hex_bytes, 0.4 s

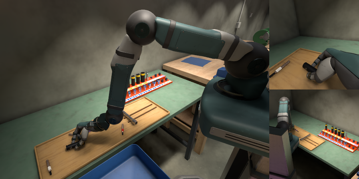R -282 532 451, -49 73 -47, -69 0 72, 12, tips 16 27 124, 15 64 126, 6 44 74. Base. Camera 554, -1 49 87, 100 3 0

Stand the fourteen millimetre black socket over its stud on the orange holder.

800800800800800800FFF8008457F780C7BD7EC8018027BD800800800
